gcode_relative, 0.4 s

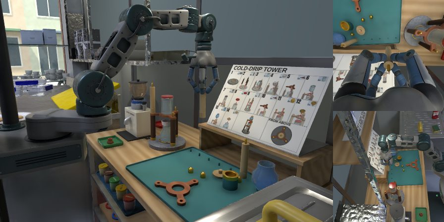R 641 -107 1057, 1 0 -100, 68 73 0, 20, tips 0 -19 157, 20 0 156, 0 20 157, -20 0 157. Base. Camera 19 -871 1192, 49 84 -23, 86 -50 0

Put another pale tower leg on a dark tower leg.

G91 G1 X3.0 Y89.9 Z23.6 A0.0 B0.0 C0.0 S5.7
